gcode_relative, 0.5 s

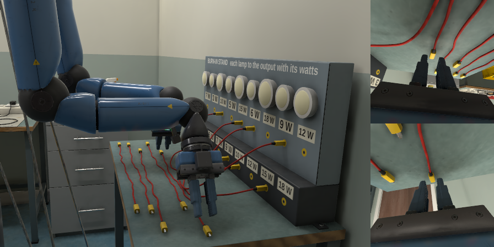R 410 -343 42, -2 -58 -81, 100 -3 0, 21. L 428 176 42, 2 59 -81, -100 3 0, 21. Base. Camera 186 -963 361, 27 94 -20, 96 -27 3

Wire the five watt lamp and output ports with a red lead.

T1 G91 G1 X-0.1 Y-10.7 Z-22.4
T2 G91 G1 X0.5 Y10.2 Z-22.4 A0.2 B0.1 C0.0 S20.9
